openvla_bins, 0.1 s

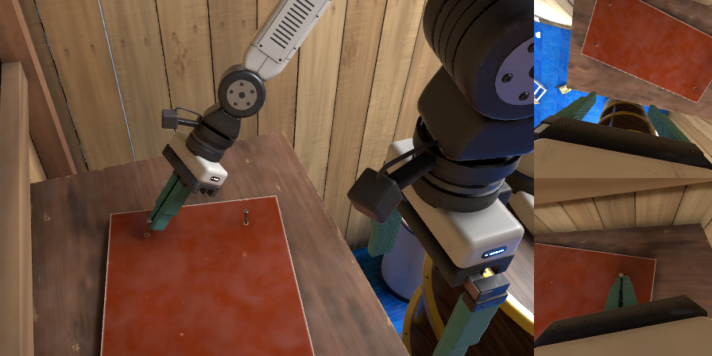R -183 71 879, -55 79 26, -56 -58 59, 3. L 133 105 480, -1 72 70, -32 -66 68, 110. Camera 715, 1 -71 -70

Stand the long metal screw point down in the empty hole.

126 128 129 128 128 128 0 128 128 128 128 128 128 255
